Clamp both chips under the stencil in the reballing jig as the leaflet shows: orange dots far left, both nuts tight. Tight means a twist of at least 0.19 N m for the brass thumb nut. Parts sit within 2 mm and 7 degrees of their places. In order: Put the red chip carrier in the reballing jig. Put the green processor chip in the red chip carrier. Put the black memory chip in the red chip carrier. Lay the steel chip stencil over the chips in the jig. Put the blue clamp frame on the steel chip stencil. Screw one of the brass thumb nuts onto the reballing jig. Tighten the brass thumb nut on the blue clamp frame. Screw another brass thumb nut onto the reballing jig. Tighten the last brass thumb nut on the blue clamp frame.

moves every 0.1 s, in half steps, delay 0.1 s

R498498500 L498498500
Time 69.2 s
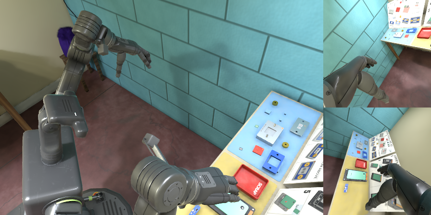C549 R513645305499600499593501536096t515488623i521606624m504606625r487607622l472604602e472658253 L463639418500600500407500464096t515512623i521394624m504394625r487393622l472396602e405642458

R494490500 L494490500
R492474498500500498500e496482500 L492476498500500498500e494482496
R488456499e490462501 L488458497e490464495
R488440499e488450501 L488442497e491452490
R490434499502500498500e490444509 L490436499502500498500e499452488
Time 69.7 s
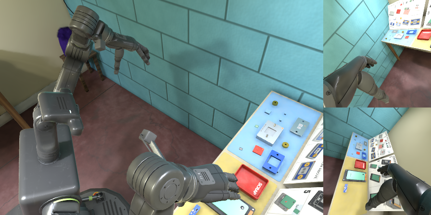C549 R513641304500600499593500536096t515488623i521606624m504606625r487607622l472604602e471655253 L463635418501600500407501464096t515512623i521394624m504394625r487393622l472396602e403638457

R498440500e490446509 L498442502e501454488
R502450502500500500500e490450505 L500452502e497458490
R502458502e488452501 L500458502e498462492
R498458502e488454501 L500458502e498462492
R498458502e490456501 L498458502e498464492
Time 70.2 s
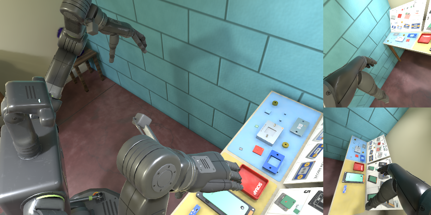C549 R512627304500600500593500536096t515488623i521606624m504606625r487607622l472604602e468642254 L462621417501600501407502464096t515512623i521394624m504394625r487393622l472396602e402627455

R498460502e490458503 L500460502e498464492
R500464502e492460502 L500464502e500468494
R502462504e492458502 L502464504498500502500e500466494
R504468504498500502500e492460498 L502470504e498468498
R504480504e494472498 L504480504e498478500
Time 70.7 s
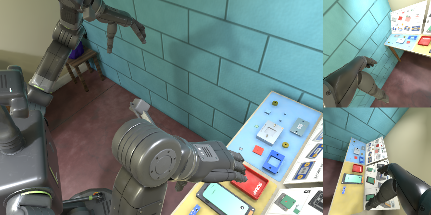C549 R513618304500600500593500536096t515488623i521606624m504606625r487607622l472604602e465631254 L463612418500600501407501464096t515512623i521394624m504394625r487393622l472396602e402619453

R502496502 L502496502
hold
hold
L498494502500500500500
L494494500
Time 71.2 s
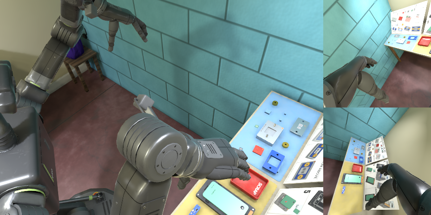C549 R514617305499600499593501536096t515488623i521606624m504606625r487607622l472604602e465628254 L464611418500600500407500464096t515512623i521394624m504394625r487393622l472396602e402616453

hold
Ri499500500m500495500r500499500
Ri497500500m500471496r500482501l500495503
Ri495500500m501447477r501452490l503467506
Rm502448460r502438461l507440489
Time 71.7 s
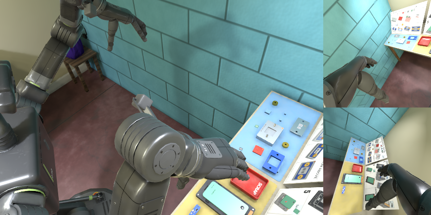C549 R513617304499600499593501536093t515488623i519606624m504586623r488595623l472601604e465628254 L463611418500600500407500464096t515512623i521394624m504394625r487393622l472396602e402616453

Ri497500500m502470456r502457450l507443460
Rm501490472l502472455
Rm500499489r501498481
Rm500499497l500502489
Rt500502501i500494502r500500495 L496500502
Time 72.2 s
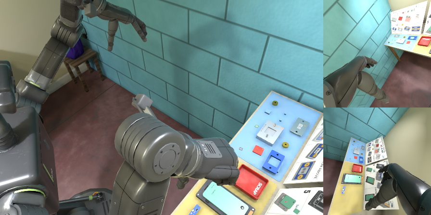C549 R513617304499600499593501536072t515488623i515605624m506544576r490540571l478539564e465628254 L463611418500600500407500464096t515512623i521394624m504394625r487393622l472396602e402616453

Rt500507501i500488501 L492514506e489502511
Rt500512501i500485500 L489530511e475508523
Rt500514501i500489496 L485550517e462516536
Ri500490488 L481564521
Ri501489484 L475588527
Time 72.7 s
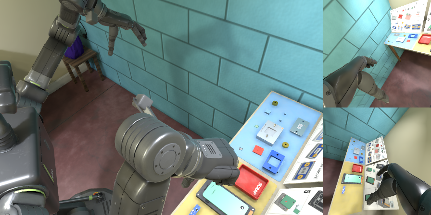C549 R513617304499600499593501536052t515499626i515589624m506543575r490540566l478539560e465628254 L462616420500600501407500464096t515512623i521394624m504394625r487393622l472396602e398617457

Rt500501497i501493489 L470606534
Rt500505493i500497494 L466622538
Rt501510485i500499498 L462632538e435578555
Rt500510484 L458636536e426576550
Rt500509496i500496498m500500499r500500499l501500499 L456638534e418576542
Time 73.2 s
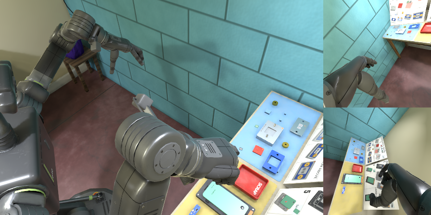C549 R513617305499600499593501536033t516513615i516577608m506543575r490540566l478539560e465628254 L455646428500600501407500464096t515512623i521394624m504394625r487393622l472396602e386634470

Rt499496503i500500499r501500500 L458636532e418574534
Rt500500498r501500500 L460636530e417566524
R498498500t500504496i501496499m500500499r500500499l500500499 L457636526e415558516
Rt500511496i501491498m500500497r499500497l500500497 L457636524
Rt500500497i500502501m500500501r499500500l500500501 L455638524
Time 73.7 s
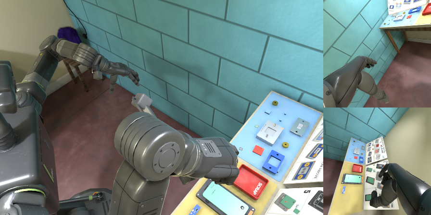C549 R513617305499600499593501536026t516518609i517574606m506543573r490540565l479539559e465628254 L445680436500600500407500464096t515512623i521394624m504394625r487393622l472396602e366651478

L455640524
Rr500500502l500500502 L457636520
L455636516
L453634512
L446634509
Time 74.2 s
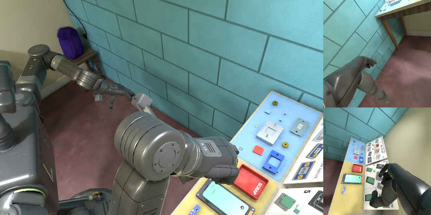C549 R513617305499600499593501536029t516517607i516577608m506543574r490540566l479539560e465628254 L434714441500600500407500464096t515512623i521394624m504394625r487393622l472396602e347660478

L442632507
L438632505
L434630501
L430628496
L419618488
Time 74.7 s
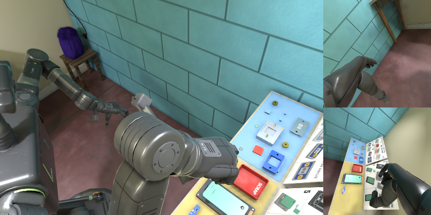C549 R513617305499600499593501536029t516517607i516577608m506543574r490540566l479539560e465628254 L420747442500600500407500464096t515512623i521394624m504394625r487393622l472396602e339664476

L409606483
L403584479
L407562477e492506498
L425536480
L443520487
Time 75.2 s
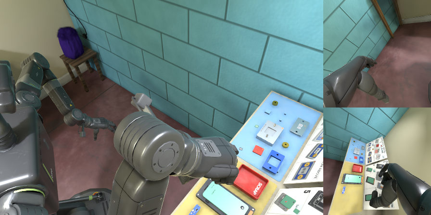C549 R513616305499600499593501536029t516517607i516577608m506543574r490540566l479539560e465628254 L398769438500600500407500464096t515512623i521394624m504394625r487393622l472396602e337669475

L466510492
hold
hold
hold
hold
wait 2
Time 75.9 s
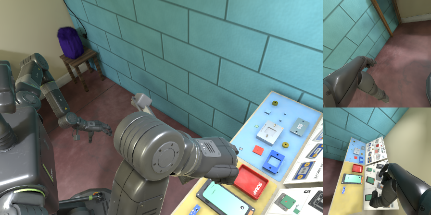C549 R513616305499600499593501536029t516517607i516577608m506543574r490540566l479539560e465628254 L393771436500600500407500464096t515512623i521394624m504394625r487393622l472396602e336669475

hold
L500498500
R498498504502500500500
R499502514506498502500
R497506528508498504500e502500504
R498510540512498505500e502500504
R495512552516498505500e502502502
R489516567522496509500e504504504
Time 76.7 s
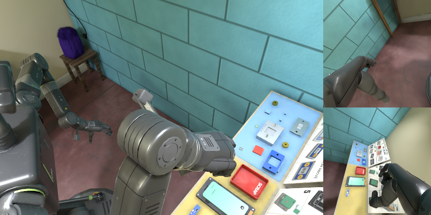C549 R513618311497600505593501537029t516517607i516577608m506543574r490540566l479539560e465628255 L393771436500600500407500464096t515512623i521394624m504394625r487393622l472396602e336669475

R484520577527496513500e506506506 L500498500
R478524587531498518500e506508506
R471526598535498524500e506506506
R461530606538498534500e506506508
R452530611540500542500e506506508
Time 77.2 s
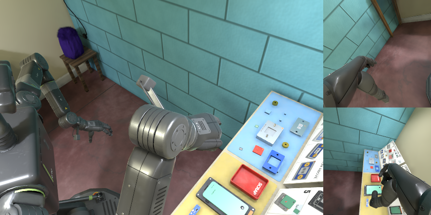C549 R507623333482594529591505540029t516517607i516577608m506543574r490540566l479539560e466629256 L393770437500600500407500464096t515512623i521394624m504394625r487393622l472396602e335669475

R444530611543504552500e506510506
R434526612545506562500e508512508
R429524608544510572500e511512511
R425522606540514584500e511514511
R427518600537520598500e508514508
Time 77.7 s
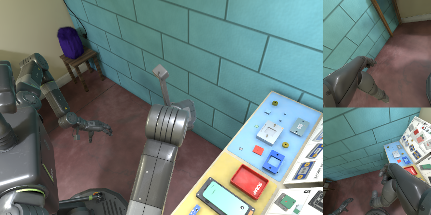C549 R491628362446560559584534542029t516517607i516578608m506543574r490540566l479539560e468631258 L393770437500600500407500464096t515512623i521394624m504394625r487393622l472396602e335669475

R435516592534526610500e511516511
R448512585528530621500e511518511
R466516576521536631500e511518511 Le498500500
R486526569513540641500e511518509
R505542558504544648500e511516511
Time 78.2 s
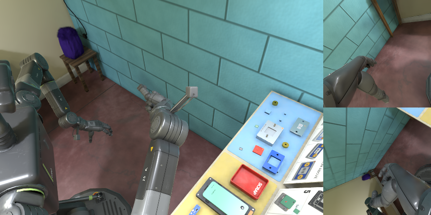C549 R478629384443483580533585541029t516517607i516578608m506543574r490540566l479539560e471635261 L393770437500600500407500464096t515512623i521394624m504394625r487393622l472396602e335669475

R523558549498550654500e509514510
R536564536494552653500e506510508
R543550522494554647500
R544530508495554638500
R542518496497552632500
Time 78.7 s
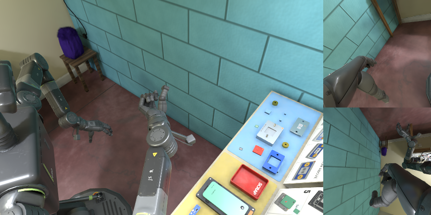C549 R490641394526461588443568547029t516517607i516578608m506543574r490540566l479539560e472637263 L393770437500600500407500464096t515512623i521394624m504394625r487393622l472396602e335669475

R537522486499554630500
R531530478501556628500
R525532475502558622500
R519526475506560618500e488462507
R511514477510562608500e487454515
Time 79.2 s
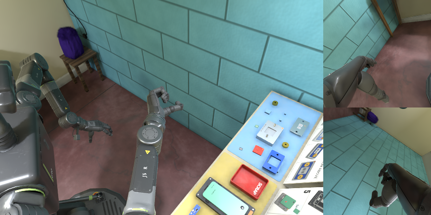C549 R499651389576522562438495578029t516517607i516578608m506543574r490540566l479539560e470631263 L393770437500600500407500464096t515512623i521394624m504394625r487393622l472396602e335669475

R501506476511566600500e487456515
R493506472511568592500e487458517
R486510467512568585500e483456515
R480510463512568577500e481454515
R474514459510570572500e483460515
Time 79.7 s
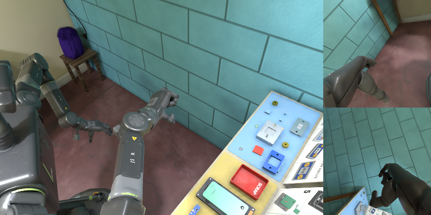C549 R498656382560575527508461592029t516517607i516578608m506543574r490540566l479539560e467620266 L393771437500600500407500464096t515512623i521394624m504394625r487393622l472396602e335669475

R470512456507570566500e483462515
R468514454507568558500e481462513
R465512452507566550500e481464513
R465510450504564542500e481468513
R465506452502562536500e483470513
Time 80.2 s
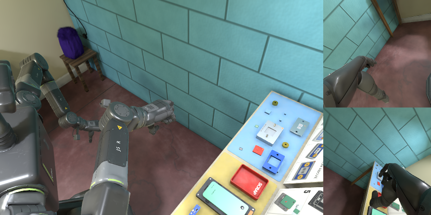C549 R488660370525596509572475565029t516517607i516578608m506543574r490540566l479539560e463611269 L393770437500600500407500464096t515512623i521394624m504394625r487393622l472396602e335669475

R465506452500558530500e483472513
R468502456499552524500e483474511
R470502456499548520500
R474500459497544516500
R476500463497538512500
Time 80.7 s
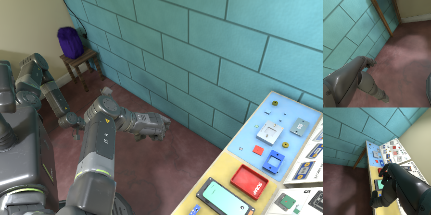C549 R480662359506600503597494525029t516517607i516578608m506543574r490540566l479539560e458605271 L393771437500600500407500464096t515512623i521394624m504394625r487393622l472396602e335669475

R480498467496532508500
R483498473496526506500
R487498479498522504500
R491498484498516504500
R495498488
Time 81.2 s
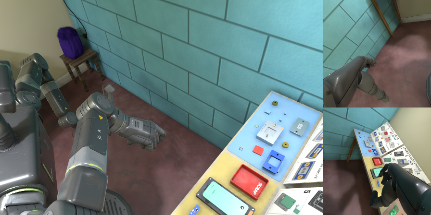C549 R475662353500600500600500501029t516517607i516578608m506543574r490540566l479539560e456602272 L393770437500600500407500464096t515512623i521394624m504394625r487393622l472396602e335669475

hold
R500498496500500500500
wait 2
R502514494500504500500
R503530490500510500500
R507548484500514500500
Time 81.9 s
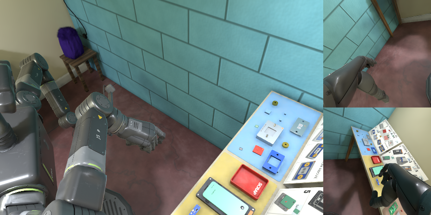C549 R475662352499600500600501498029t516517607i516578608m506543574r490540566l479539560e456602273 L393770437500600500407500464096t515512623i521394624m504394625r487393622l472396602e335669475

R511558477500518500500
R514576469500524500500
R516590463500528500500e523522513
R514592463500528500500
R512582469500526500500
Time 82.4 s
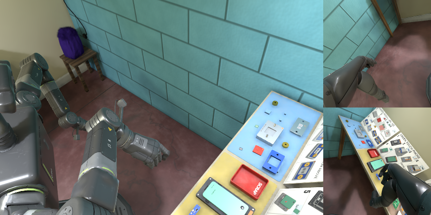C549 R477679346499600500598501481029t516517607i516578608m506543574r490540566l479539560e460606275 L393770437500600500407500464096t515512623i521394624m504394625r487393622l472396602e335669475

R509564476500522500500
R507546482500514500500
R505524490500508500500
hold
hold
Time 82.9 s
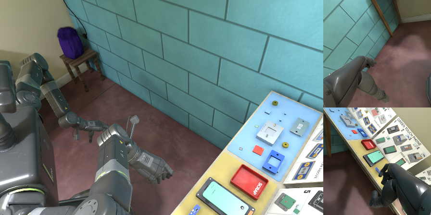C549 R480693341499600500594501466029t516517607i516578608m506543574r490540566l479539560e465611277 L393770437500600500407500464096t515512623i521394624m504394625r487393622l472396602e335669475

hold
B502501499
B507503498
B514506495
B522509493
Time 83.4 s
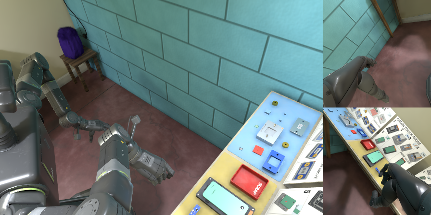C549 R481693341499600500594501465029t516517607i516578608m506543574r490540566l479539560e466611278 L394770438500600500407501464096t515512623i521394624m504394625r487393622l472396602e337669476

B530512490
B537514488
B543517485
B548519483
B553521482
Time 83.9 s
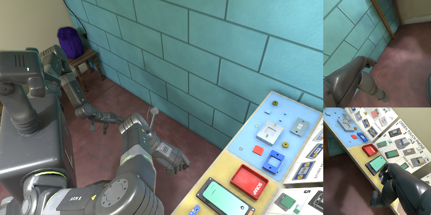C549 R496693350499600500592501461029t516517607i516578608m506543574r490540566l479539560e477612287 L414770450500600500405500468096t515512623i521394624m504394625r487393622l472396602e355669489

B558523481
B562524479
B564525478
B566525478
B567526477
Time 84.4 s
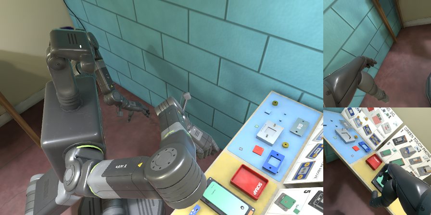C549 R523693363499600500589501454029t516517607i516578608m506543574r490540566l479539560e497611301 L448770469500600500403500476096t515512623i521394624m504394625r487393622l472396602e392669511

B568526477
B566526477
B565525478
B561524479
B558523481
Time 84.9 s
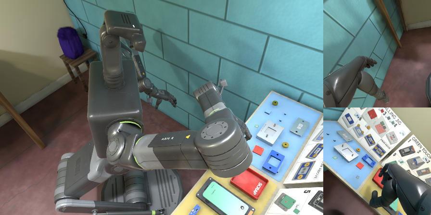C549 R553693375499600500585501447029t516517607i516578608m506543574r490540566l479539560e522612315 L487771487500600500401500484096t515512623i521394624m504394625r487393622l472396602e435669534

B553521482
B549519483
B542516485
B536514488
B529512490
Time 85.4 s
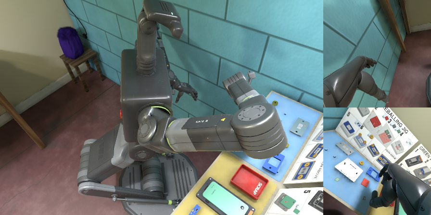C549 R574693382498600500582501442029t516517607i516578608m506543574r490540566l479539560e543612324 L516771497500600500401500490096t515512623i521394624m504394625r487393622l472396602e470669549

B523509492
B515506495
B507503498
hold
hold
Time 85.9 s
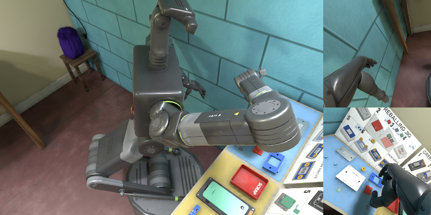C549 R584693384498600500580501440029t516517607i516578608m506543574r490540566l479539560e551611328 L528771501500600500400500492096t515512623i521394624m504394625r487393622l472396602e484669554

hold
hold
R498510498t500499500i500501500
R492520494t499493508i499506508
R486532491502500502500t499490514i498512517 L498498498
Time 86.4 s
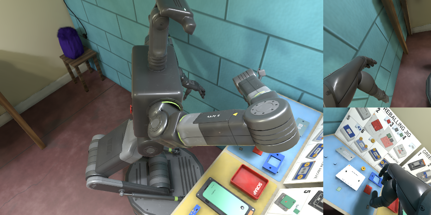C549 R583694384499600500580501440029t516516607i516578608m506543574r490540566l479539560e551612328 L527771501500600500400500492096t515512623i521394624m504394625r487393622l472396602e484669554

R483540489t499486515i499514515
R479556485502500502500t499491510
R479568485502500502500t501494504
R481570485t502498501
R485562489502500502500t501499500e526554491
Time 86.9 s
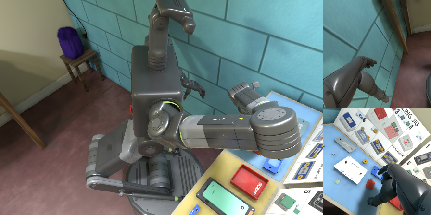C549 R579705382497600501580503440053t515501624i515594625m506543574r490540566l479539560e555618327 L527770501500600500400500492096t515512623i521394624m504394625r487393622l472396602e483669554

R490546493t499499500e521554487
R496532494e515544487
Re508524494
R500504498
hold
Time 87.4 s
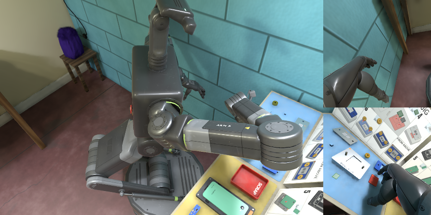C549 R577716380497600502580504440054t515499625i515594625m506543574r490540566l479539560e559628325 L527770501500600500400500492096t515512623i521394624m504394625r487393622l472396602e483669554

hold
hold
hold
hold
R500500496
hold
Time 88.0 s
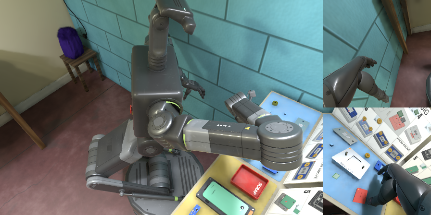C549 R577716380497600502580504440054t515499625i515594625m506543574r490540566l479539560e559629325 L527771501500600500400500492096t515512623i521394624m504394625r487393622l472396602e484669554

hold
R500498498
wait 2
R493500510500492498500t500504500i500493495
R485502525498484498500t500507496i500487486
R478510541496476496500t500511488i501486483
R476518547496474494500t501512483i500496492
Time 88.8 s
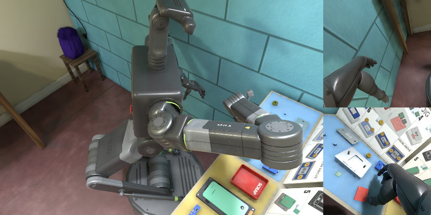C549 R576716382497600501583503444046t515503624i515585619m506543574r490540566l479539560e560629327 L527770501500600500400500492096t515512623i521394624m504394625r487393622l472396602e484669554

R480524541498478494500t500506489i500498496
R485522529500484496500t500504493i500499498e520512537
R491514513t499502501i500497499m500500499l500500499e509504522
Rt500502498i500499499m500501500l501500500
Rm500501500
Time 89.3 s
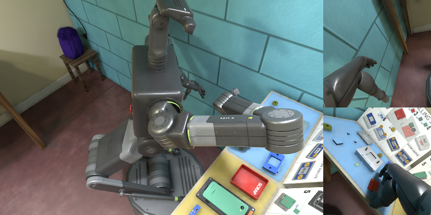C549 R572721391501600499591499458030t516515608i516577608m506543574r490540566l478539560e565631337 L527771501500600500400500492096t515512623i521394624m504394625r487393622l472396602e484669554

Rm500500501
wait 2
R500504498500498500500e502510496
R500508498m500500499e505520490
R500512498e506528492
R500512496e505528490
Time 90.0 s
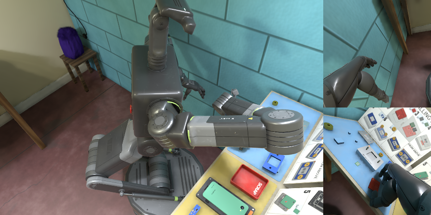C549 R572722391501600499591499459029t516517607i516577608m506544575r490540566l479539560e566633337 L527770501500600500400500492096t515512623i521394624m504394625r487393622l472396602e483669554

R502508498e504518496
R498512498
R500502500
R498502500
hold
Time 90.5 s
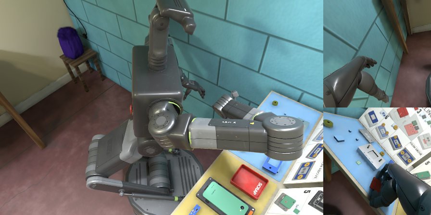C549 R572724391501600499591499459029t516517607i516577608m506544574r490540566l479539560e567637336 L527771501500600500400500492096t515512623i521394624m504394625r487393622l472396602e483669554

hold
hold
Rt501505499i501495500
hold
Rt501505500i501495500
Ri500495500
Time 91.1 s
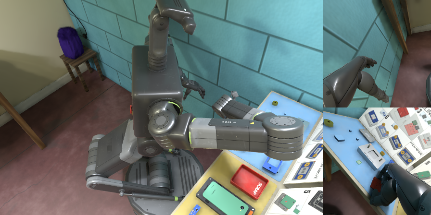C549 R572725391501600499591499459022t516521606i517573608m506544574r490540566l479539560e567637336 L527771501500600500400500492096t515512623i521394624m504394625r487393622l472396602e483669554

Ri500495500
Rt500501500i500495500
Rt500499500i500499500
Rt500502499i500498499m500500499r500500499l500500499
Rt500504498i500497498m500500497r500500497l500500497
Rt500504499
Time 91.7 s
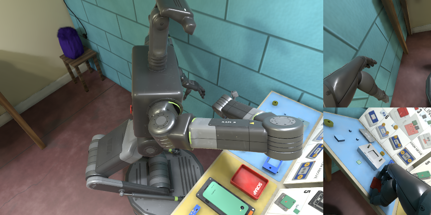C549 R572725391501600499591499459019t517522607i517568608m506544574r490540566l479539559e567637336 L527771501500600500400500492096t515512623i521394624m504394625r487393622l472396602e483669554

Rt500504499i501495498m500500497r500500497l501500497
Ri501494498m500500497r500500497
Rm500500497l500500498
Rm500500497r500500497l500500498
hold
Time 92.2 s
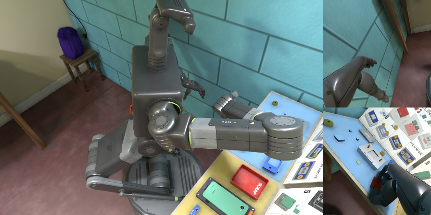C549 R572725391501600499591499459019t517523607i517569608m506544569r490540561l479539555e567637336 L527771501500600500400500492096t515512623i521394624m504394625r487393622l472396602e483669554

R500498498m500500497r500501498l500501498
R500492498
R500486498
R500480498m500501499r500501499l500501499
R500476498
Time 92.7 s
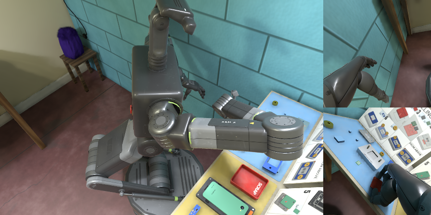C549 R572723391501600499591499459019t517523607i517569608m506544565r490541559l479540553e567637335 L527771501500600500400500492096t515512623i521394624m504394625r487393622l472396602e483669554

R506466500500502500500
R518458501500506500500r499501499
R542450508500514500500
R567452513500524500500e494474508
R595468519500532500500e505488526
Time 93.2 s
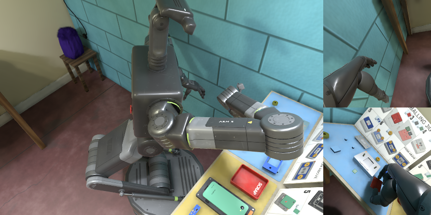C549 R577714392501600499588499453019t517523607i517569608m506545564r490542557l478541552e564632334 L527770501500600500400500492096t515512623i521394624m504394625r487393622l472396602e483669554

R607492520500534500500e516504541
R591518517500530500500e520522541
R565532509500522500500e518524533
R532532502500512498500e513524521
R512524499e509520512
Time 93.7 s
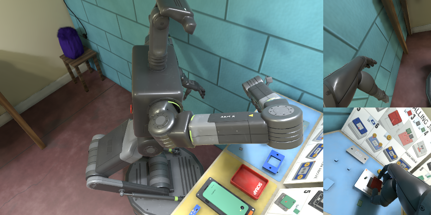C549 R598716396499600498575499434019t517523607i517569608m506545564r490542557l478541552e567633341 L527771501500600500400500492096t515512623i521394624m504394625r487393622l472396602e484669554

R500512498e504512504
Re500500500
R498500498502500500500
hold
hold
